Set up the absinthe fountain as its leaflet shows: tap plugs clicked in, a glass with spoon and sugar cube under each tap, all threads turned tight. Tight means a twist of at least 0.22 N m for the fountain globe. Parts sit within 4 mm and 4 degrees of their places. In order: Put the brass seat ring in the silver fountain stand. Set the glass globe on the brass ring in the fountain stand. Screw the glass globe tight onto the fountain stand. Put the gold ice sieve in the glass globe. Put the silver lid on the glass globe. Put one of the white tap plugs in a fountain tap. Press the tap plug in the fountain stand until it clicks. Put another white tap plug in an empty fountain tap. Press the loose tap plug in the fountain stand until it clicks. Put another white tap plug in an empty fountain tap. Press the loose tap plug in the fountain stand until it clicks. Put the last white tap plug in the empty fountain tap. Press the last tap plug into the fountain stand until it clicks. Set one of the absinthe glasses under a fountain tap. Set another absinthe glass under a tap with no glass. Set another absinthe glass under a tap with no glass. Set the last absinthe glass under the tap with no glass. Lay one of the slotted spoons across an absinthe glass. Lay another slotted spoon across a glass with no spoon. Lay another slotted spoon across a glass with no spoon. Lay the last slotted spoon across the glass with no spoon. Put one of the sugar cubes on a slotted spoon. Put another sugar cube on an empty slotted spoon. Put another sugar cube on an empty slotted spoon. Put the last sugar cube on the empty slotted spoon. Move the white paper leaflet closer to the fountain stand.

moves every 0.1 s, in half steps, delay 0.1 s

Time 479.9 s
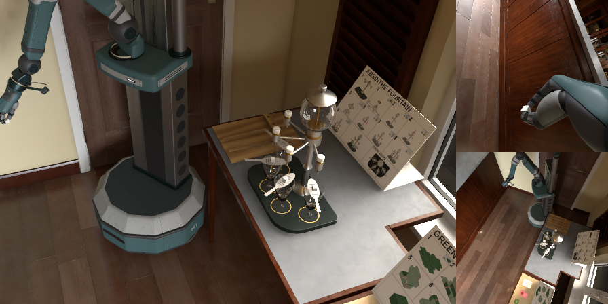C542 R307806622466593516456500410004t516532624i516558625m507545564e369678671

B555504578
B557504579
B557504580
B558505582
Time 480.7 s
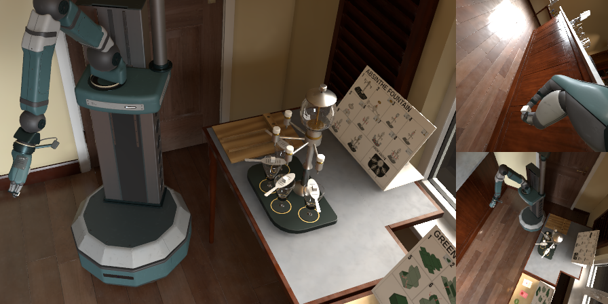C542 R345806535463593499503500400004t516532624i516558625m507545564e377678607

B551504572
B547504566
B543503560
B540503554
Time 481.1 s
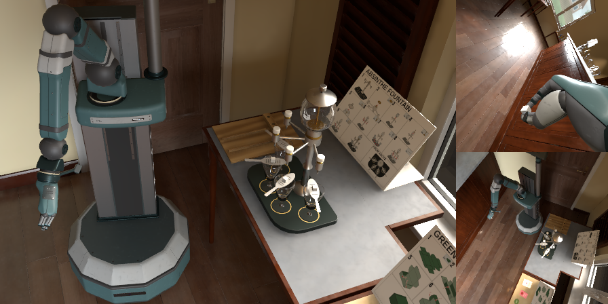C542 R375806504464593491525500403004t516532624i516558625m507545564e390678581

B536502549
R500500500 B530502541
B525502534
B520501526
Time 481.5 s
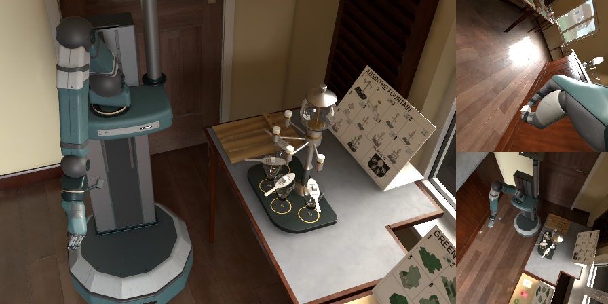C542 R398806487465593486539500408004t516532624i516558625m507545564e403678564

B514501518
B508501512
R498498502
hold
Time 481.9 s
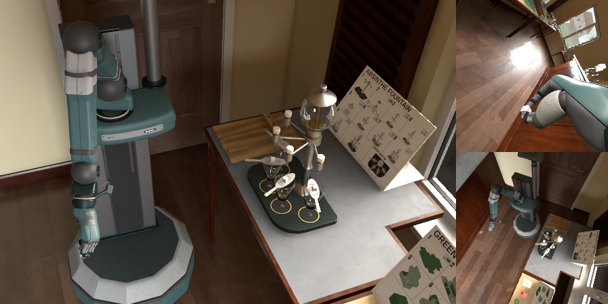C542 R406806482466593484543500410004t516532624i516558625m507545564e409678558

hold
hold
hold
hold
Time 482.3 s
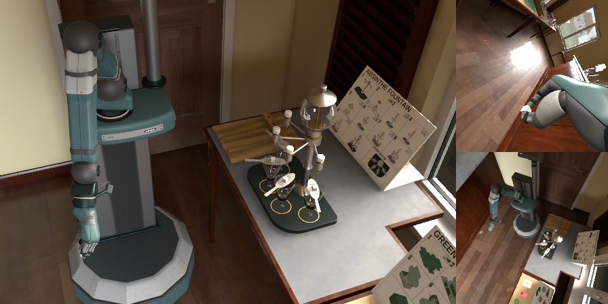C542 R406806482466593484543500410004t516532624i516558625m507545564e409678558

hold
R516500512500496500500 B500500500
R534498523502492500500
R554496538504488499500
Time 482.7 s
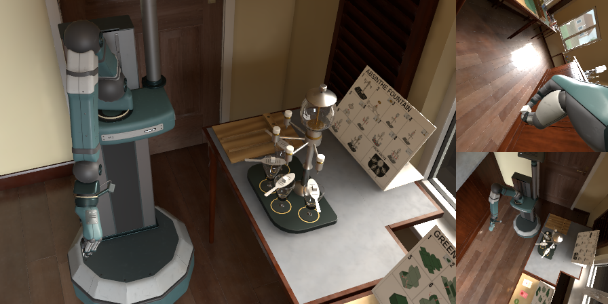C542 R409806484466593483545500411004t516532624i516558625m507545564e410678559

R568496550506484499500
R586492562508478501500
R598490570510474500500
R604490573510470502500
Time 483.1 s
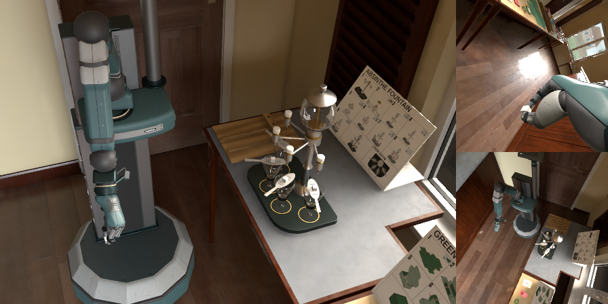C542 R424804496468593483557504418004t516532624i516558625m507545564e415674565

R606490575512468502500
R609490579512468502500
R609488581512466502500
R608488583510464502500
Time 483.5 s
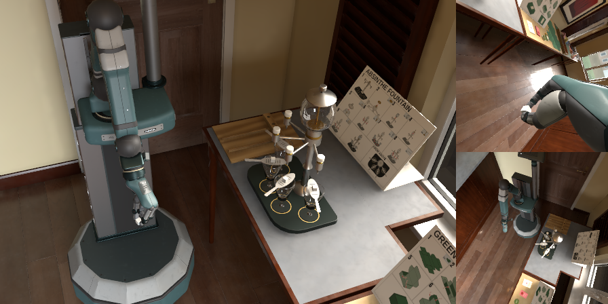C542 R446802512470594483575512435004t516532624i516558625m507545564e422670574

R606488585509464503500
R605488589509462503500
R603488594509462503500
R600488598507462503500
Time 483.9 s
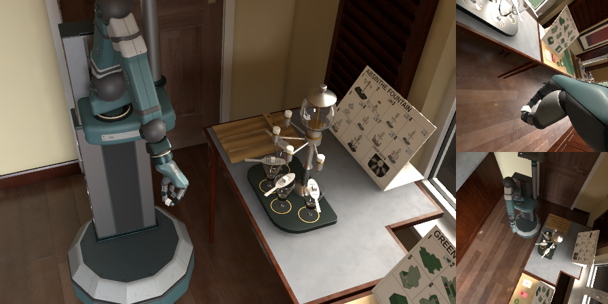C542 R466799530472594480589518459004t515532624i516558625m507545564e426668584

R596488601504462501500
R591488606502460500500
R587488610502460498500
R582488615499460496500
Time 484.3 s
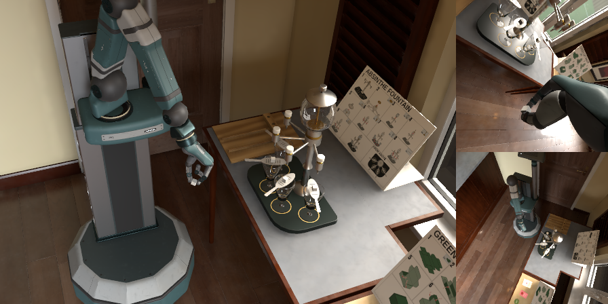C542 R485796551477594474597520487004t515532624i516558625m507545564e429667592

R576488616499462494500
R571488619499462492500
R567488623499462490500
R560488627498464488500
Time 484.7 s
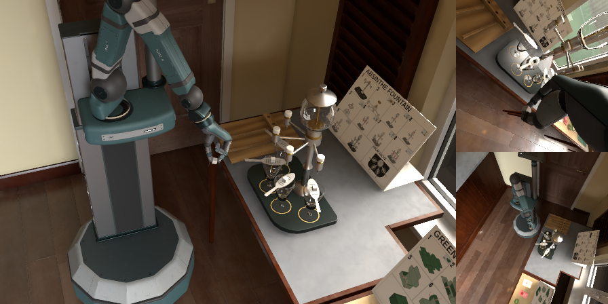C542 R500794574489594467597517515004t515532624i516558625m507545564e431666599

R553490625500464486500
R544490619500466484500
R537492608500472484500
R525494587502478488500
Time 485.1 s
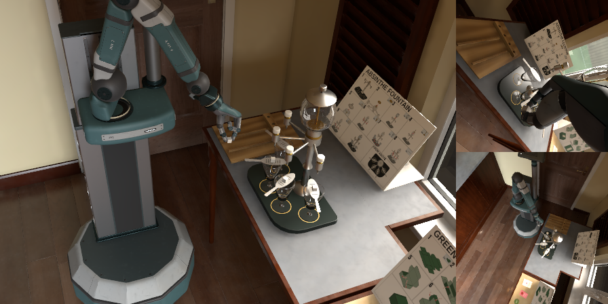C542 R511792598507593465592508539004t515532624i516558625m507545564e433666605

R518496566502484490500
R510498541501490494500
hold
hold
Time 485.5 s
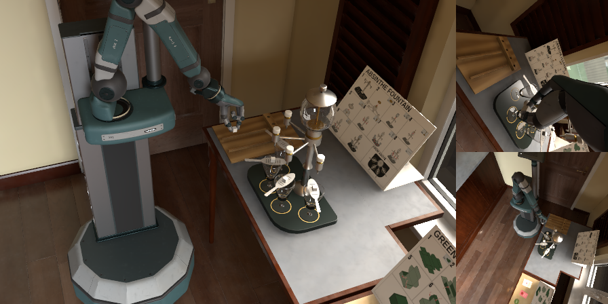C542 R515791609516593466587502549004t515532624i516558625m507545564e434666608

hold
hold
hold
R517504504497496496500
R535510507495492495500
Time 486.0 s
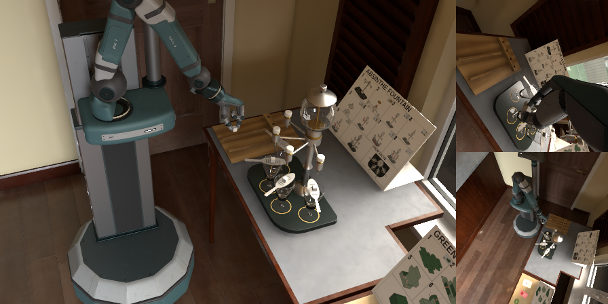C542 R515791609517593466587502549004t515532624i516558625m507545564e434666608

R558516509493488493500
R575520513488484490500
R592526518486480486500
R604530521483478484500
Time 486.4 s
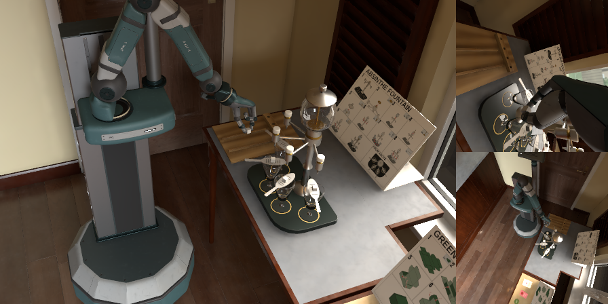C542 R529795612526589462582500558004t515532624i516558625m507545564e445670609

R602530519483480484500
R590526517486482486500
R569520516488486488500
R550514513491490491500
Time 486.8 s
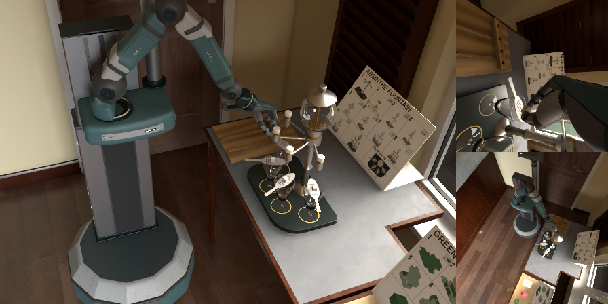C542 R551801615540581457573500568004t515532624i516558625m507545564e462681611

R528508508495494495500
hold
R500498502
Rt499506498
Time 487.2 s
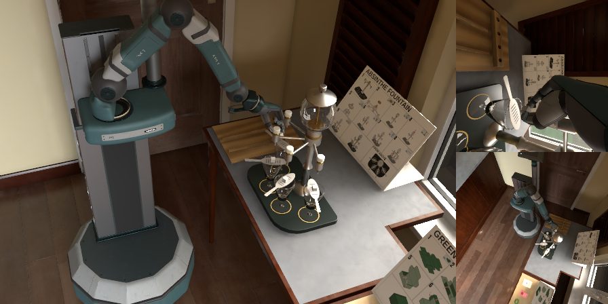C542 R556802617544578456570500571004t515532624i516558625m507545564e467685612

hold
hold
R506506497498500500500
R511512494
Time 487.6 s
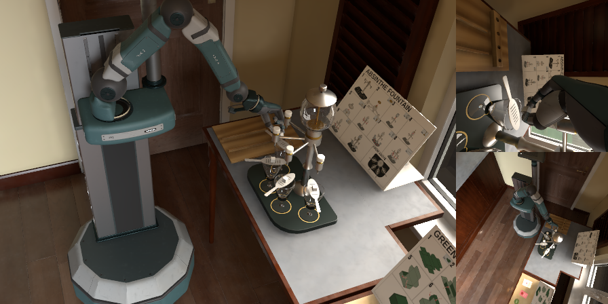C542 R556802617545578456570500571004t514532624i516558625m507545564e467685613

R513518490498500502500t502507499i501495499
R510518488
R509516491
R507512493500502500500
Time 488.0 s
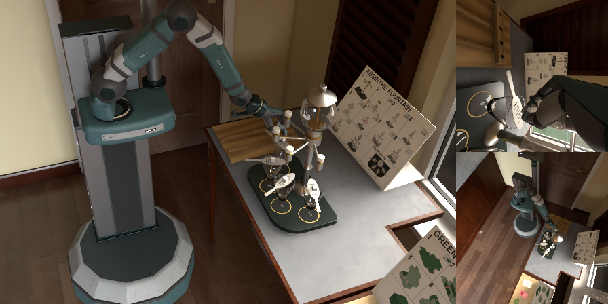C542 R559806615544578455571502571004t514533624i516559626m507545564e470688612

R505510495
R503506495
R502504498
R500504500
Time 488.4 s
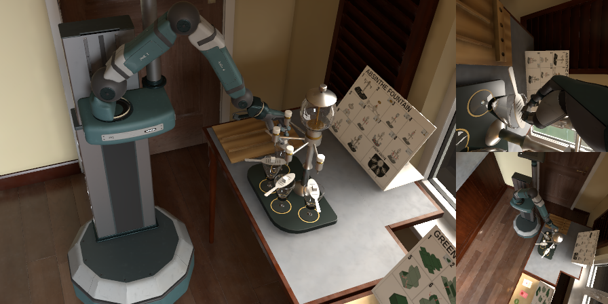C542 R560808614543578454571502570004t515533624i516559626m507545564e472689612

hold
R500502500
hold
hold
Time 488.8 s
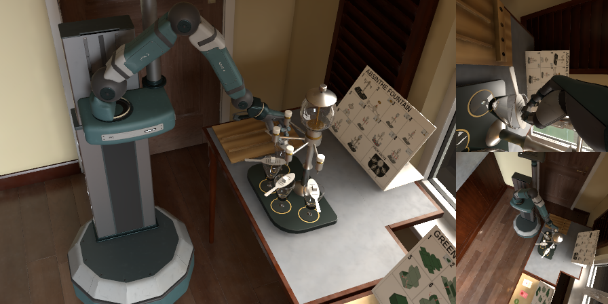C542 R560808614543578454571502570004t515533624i516559626m507545564e472690612

R498500498502502500500
R498498498504504501500
R498498498505504503500
R498500498505504503500
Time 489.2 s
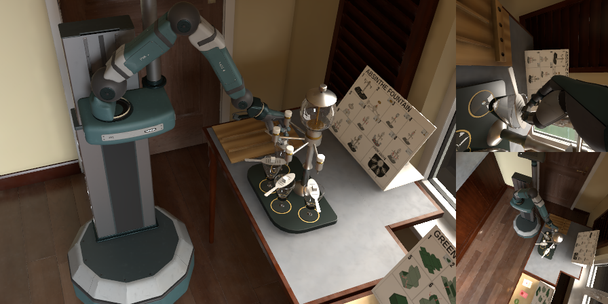C542 R560808614542579455572501569004t515533624i516559626m507545564e472690612

hold
hold
hold
Rt501503499i500497499
Rt500501500i500499500
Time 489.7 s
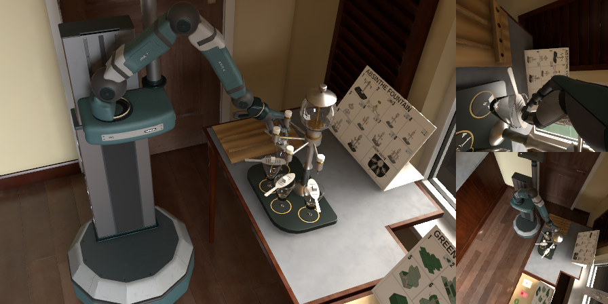C542 R559808613540580456573501568004t515533624i516559626m507545564e472689611

Rt500498500i500502500
Rt500496500i500504500
Rt500493500i499509499m500500502
Rm500499505
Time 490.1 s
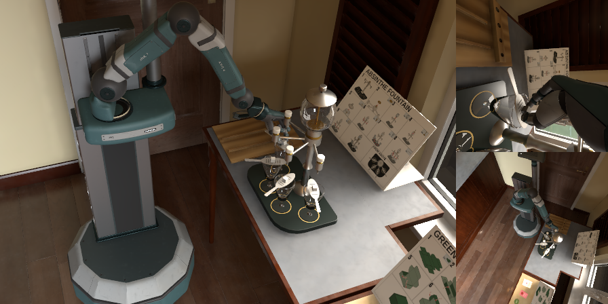C542 R559808613540580456573501568007t514531624i516561626m507545564e472689611

Rt500498500i499504500m500500505
Rm499501504
Rt501501500i500499500m499501503
hold
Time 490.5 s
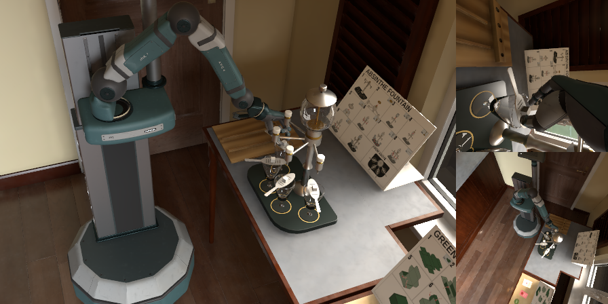C542 R559808613540580456573501568015t514526624i515568626m507544569e472690611

Rm500500502
Rm500500502
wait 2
R498498500m500499501
R496496503
R493488507m500499501
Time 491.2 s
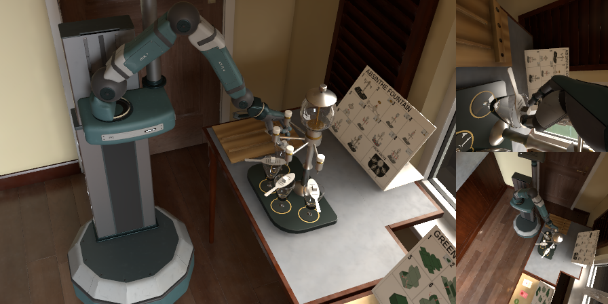C542 R559808613540580456573501568014t515527624i515567625m506544573e472689611

R486476514500498502500m500500501
R479464519500496502500
R471456523500496500500
R465460520502498502500
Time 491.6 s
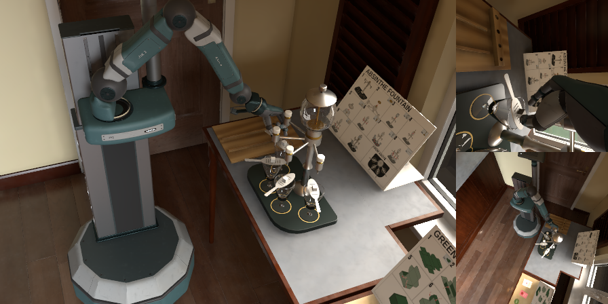C542 R557803616540581457572501569014t515526624i515567625m506544574e467685612

R461470510505502503500
R454480501507506507500
R444488490510512511500
R428496479514520512500
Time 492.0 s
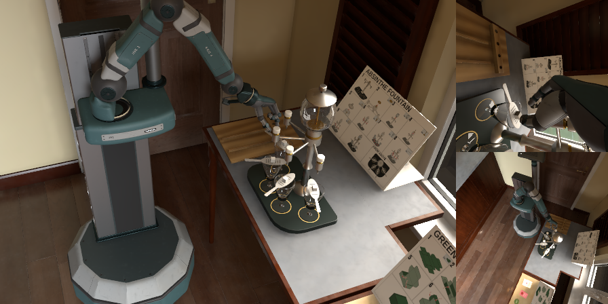C542 R548797619538583459573501568014t515527624i515567625m506544574e459678612

R412502467519526515500
R405506462521530517500
R409508461519532515500
R422506465516528514500
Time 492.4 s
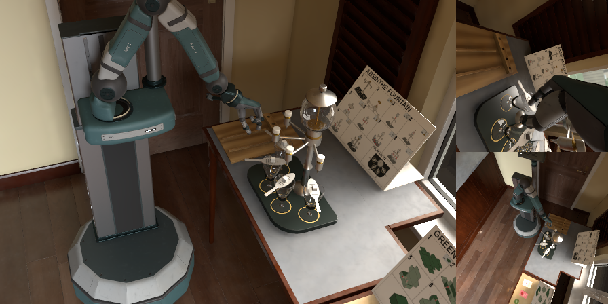C542 R529797613522591465584501554014t515527624i515567625m506544574e449672610

R439504473512522510500
R461504480507514507500
hold
R497500496500502502500
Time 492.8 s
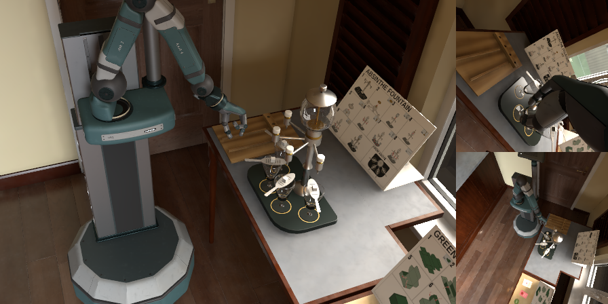C542 R515798607510595471592503540014t515527624i515567625m506544574e442669607

hold
hold
R500500498t500499500i500502500m500500501
Rt500491502i500511502m499499511
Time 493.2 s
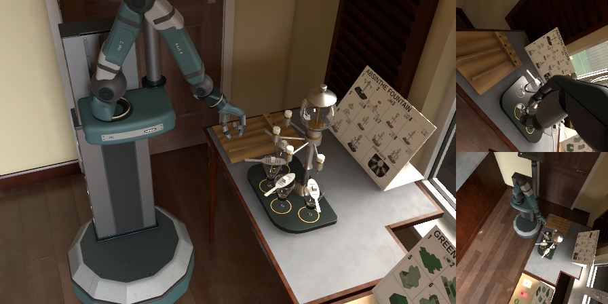C542 R514798607509595471592503539014t515527624i515567625m506544574e442669607

Rt500477502i501522502m498514534
Rt500469500i505532499m498544547
Rt500470497i504525497m499558538
Ri505517497m500543517
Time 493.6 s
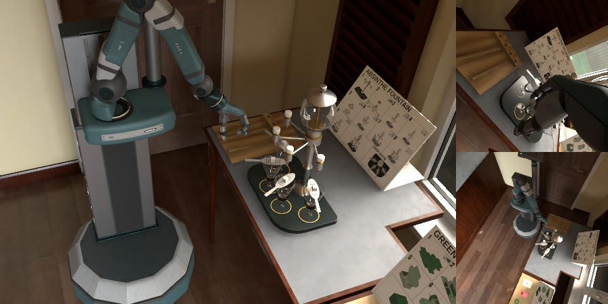C542 R514798607508595471592504539065t515501626i518595627m504568618e442669607

Rm500523501
Rm500511499
hold
hold
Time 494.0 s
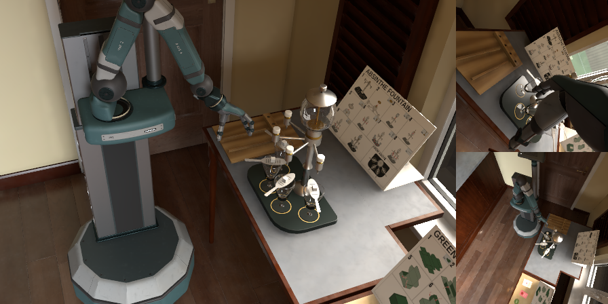C542 R514798607508595471592504539096t515488623i521606624m504604625e442669607

R500498500
R500490500e500490500
R500476500e502474500
R500460500e500462500
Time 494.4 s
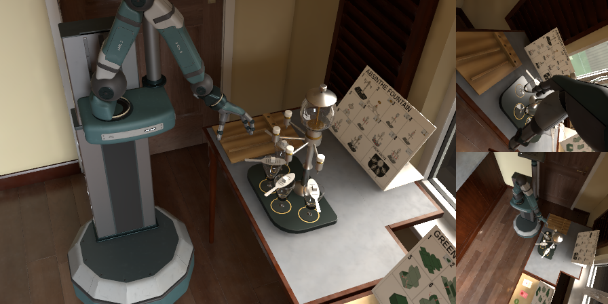C542 R514797607508595471592504539096t515488623i521606624m504606625e441668607

R498450500e492454499
R498448500e490454500
R500454500e496456501
R502458500e500458500
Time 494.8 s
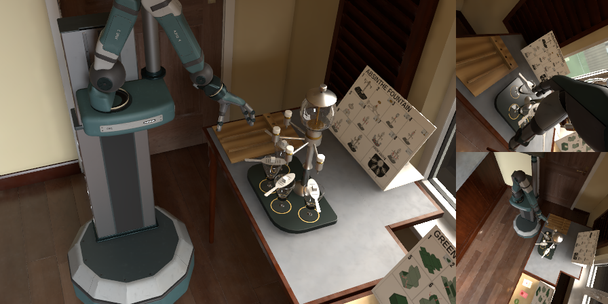C542 R514786607508595471592504539096t515488623i521606624m504606625e440659607

R500460500e502460500
R500460500e500460500
R500462500e502462500
R500472500e512466500
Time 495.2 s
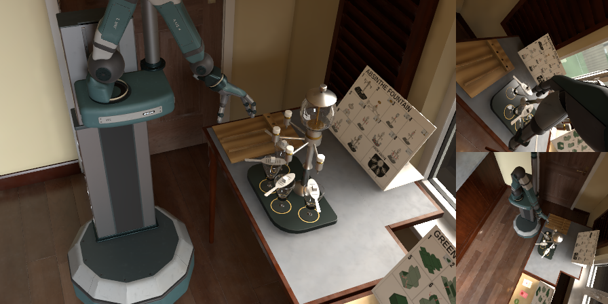C542 R514777607508595471592504539096t515488623i521606624m504606625e440650607

Re514480500
hold
hold
hold
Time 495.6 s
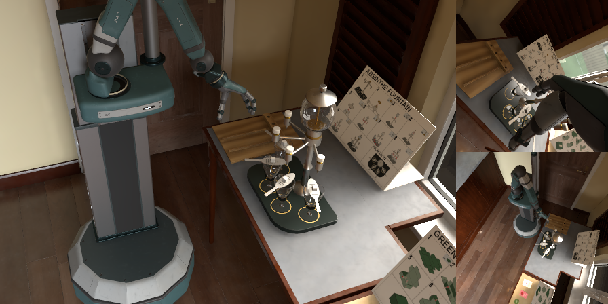C542 R514775607508595471592504539096t515488623i521606624m504606625e442645607

hold
hold
hold
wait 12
B501500502
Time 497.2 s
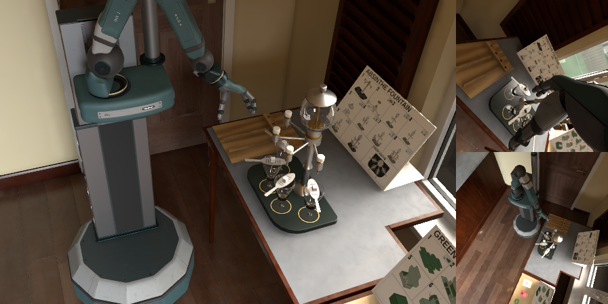C542 R514775607508595471592504539096t515488623i521606624m504606625e442645607

B503500508
B507500515
B510500522
B513500529
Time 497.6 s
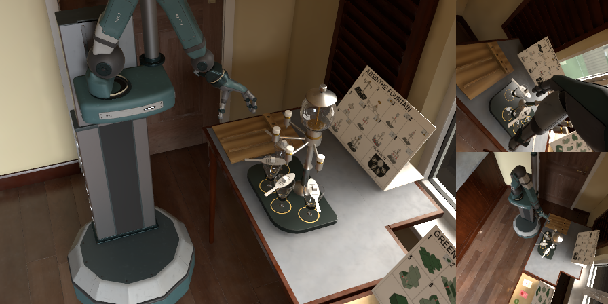C542 R515775608509595471591504542096t515488623i521606624m504606625e443645607

B516501536
B519501541
R500500500 B522501546
B525501552
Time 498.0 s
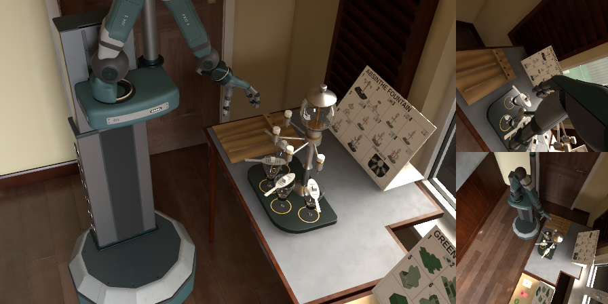C542 R519775614513595473585504552096t515488623i521606624m504606625e447645604

B527501558
R500500502 B529502563
B531502568
B533502570
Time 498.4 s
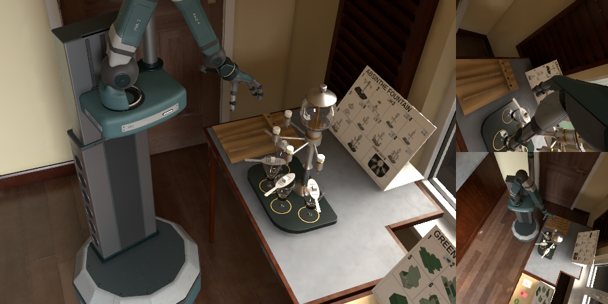C542 R523775625517595476574504567096t515488623i521606624m504606625e454645601

B534502574
R500500500500500500500 B536503578
B537503580
B538503580
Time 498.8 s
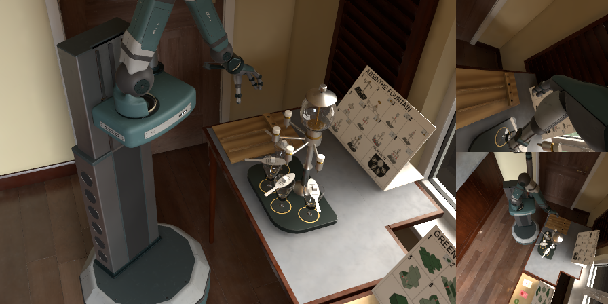C542 R526775638523595480557504582096t515488623i521606624m504606625e463645599

B538503582
B538503583
B538503582
B538503582
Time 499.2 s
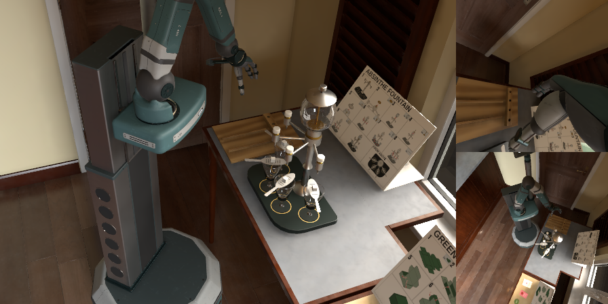C542 R526775653527595487534504594096t515488623i521606624m504606625e475645600

B538503581
B537503579
B535503576
B533503573
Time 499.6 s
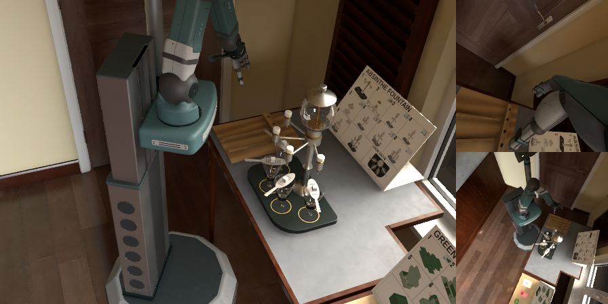C542 R522775667529595494510504599096t515488623i521606624m504606625e485645603

B532503569
B531503565
B529502560
B526502554
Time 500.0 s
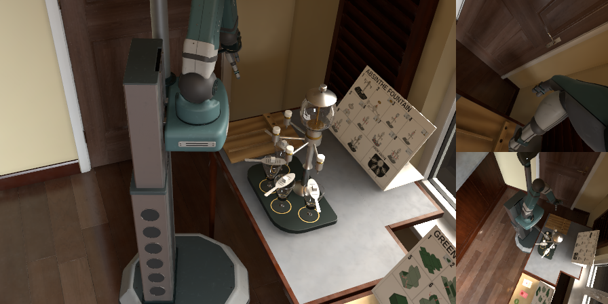C542 R515775678530595500489504599096t515488623i521606624m504606625e493645608

B524502551
B521502546
B518501539
B515501532
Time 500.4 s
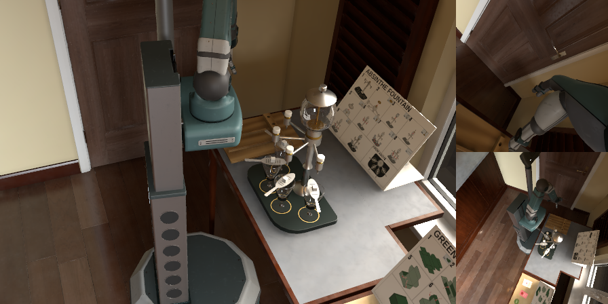C542 R510775685530595504474504597096t515488623i521606624m504606625e499645612

R500500498 B512501528
B509501522
R500498500 B506501515
R502498500 B503501508
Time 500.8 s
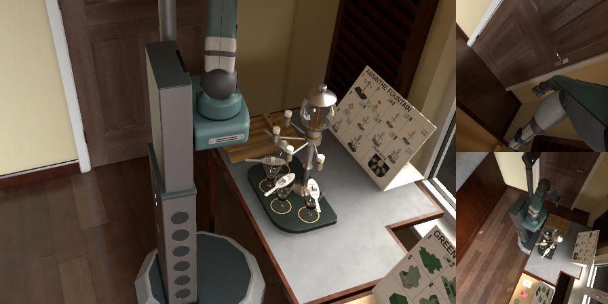C542 R507775688529595507467504594096t515488623i521606624m504606625e502645615

hold
hold
B500500500
hold
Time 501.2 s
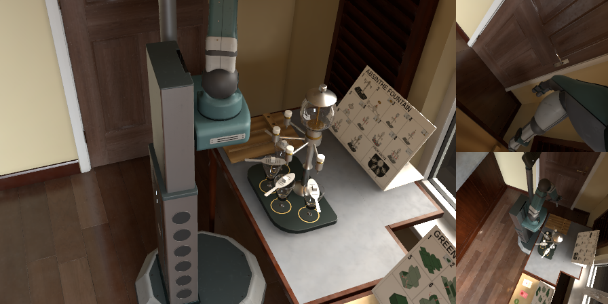C542 R507774688529595507467504594096t515488623i521606624m504606625e502645615

hold
hold
hold
hold
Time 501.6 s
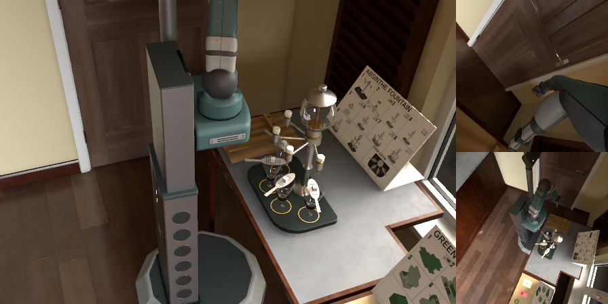C542 R507774688529595507467504594096t515488623i521606624m504606625e502645615

hold
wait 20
R517498495500506500500t500512501i500488501m500491500
R539498490498514502500t500516501i500484501m500487500
R562496484497522505500t500515500i500486500m500488500
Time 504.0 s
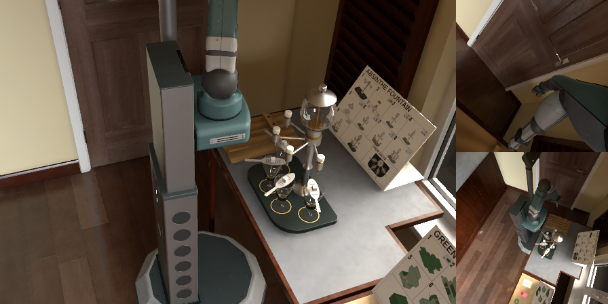C542 R508774687529595506468504595096t515490624i521603625m504604625e503645615

R584494479497528505500t500512500i500488500m500488500
R603492474497536505500t500514500i500487500m500488500
R617490472497540507500t500514500i500487500m500488500
R627488469497542507500t500512500i500488500m500488500
